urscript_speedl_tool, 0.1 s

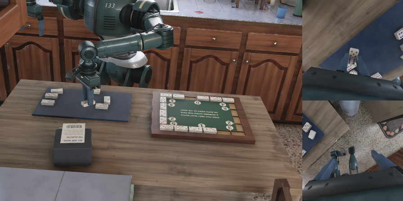R -505 585 1592, 0 100 0, -88 0 48, 110. L -197 730 1242, 0 100 0, -61 0 79, 24. Base. Camera 1647, 3 50 87, 100 -7 0

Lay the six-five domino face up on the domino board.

speedl(in_tool([0.000, 0.000, 0.000, 0.00, 0.00, 0.00]), a=5) # right
rq_move(0) # right
speedl(in_tool([-0.206, -0.167, -0.010, -0.01, 0.07, -1.73]), a=5) # left
rq_move(221) # left
set_base([0.000, 0.000, 0.00])
